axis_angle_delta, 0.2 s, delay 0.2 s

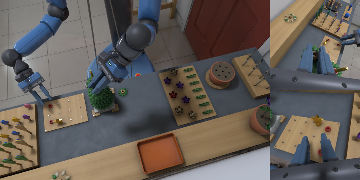R 577 -215 78, 55 58 -60, 73 -69 0, 28. L 595 62 302, 53 -60 -60, -75 -66 0, 16. Base. Camera 867 241 883, -43 -7 -90, -12 99 -2

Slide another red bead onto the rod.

right position: 0.3 -0.8 -1.8; rotation: -0.69 0.14 -0.71 0.7
left position: -6.6 -2.1 3.6; rotation: 0.00 0.01 -1.00 1.0; gripper: 0.0
base: 0.0 0.0 0.0
